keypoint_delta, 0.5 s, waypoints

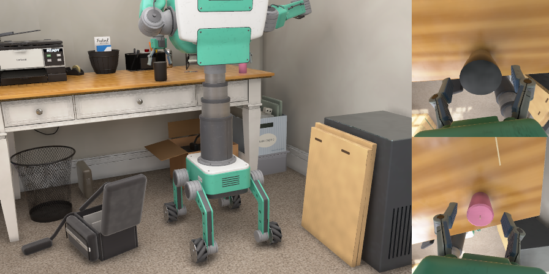R 212 234 2461, 0 100 0, 99 0 -12, 84. L -252 210 2225, 0 100 0, 86 0 51, 104. Base. Camera 1070, -1 27 96, 100 3 0

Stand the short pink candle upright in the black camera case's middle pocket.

R500500501538500494462500504 L501500499461500479535500525 B500500500
